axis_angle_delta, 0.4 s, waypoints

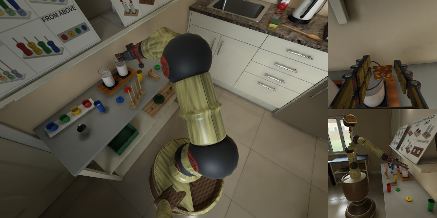R 761 -121 155, 84 16 -51, 18 -98 0, 47. Base. Camera 28 146 685, 40 -34 -85, -65 -76 0

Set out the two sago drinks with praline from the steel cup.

position: -4.1 -2.2 2.2; rotation: -0.48 -0.43 0.77 0.6
base: 0.0 0.0 0.0
